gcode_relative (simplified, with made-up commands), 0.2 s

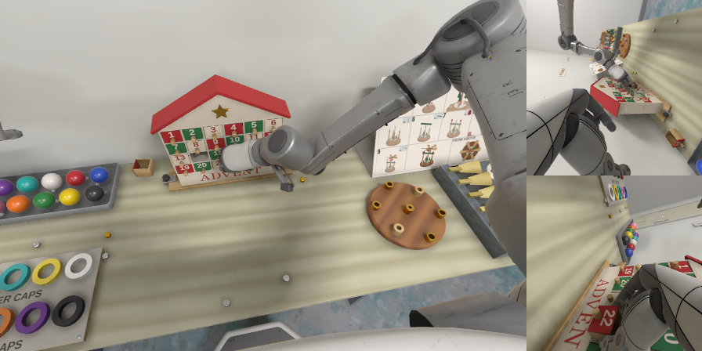R 594 -25 103, 63 -2 -77, 2 100 0, 25, tips 14 21 134, 16 77 136, 7 49 67, -11 46 60. L 537 398 340, 68 -10 -72, 12 99 -3, 34, tips 13 -16 134, 16 -85 136, 7 -47 80, -11 -43 71. Base. Camera 128 -12 659, 59 -11 -80, -18 -98 0

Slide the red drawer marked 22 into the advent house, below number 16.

T1 G91 G1 X0.0 Y0.0 Z0.0 A0.0 B0.0 C0.0 S25.2
T1 M100 (thumb) -0.5 -8.3 1.5
T1 M100 (index) -0.9 8.5 1.0
T2 G91 G1 X0.0 Y0.0 Z0.0 A0.0 B0.0 C0.0 S34.6
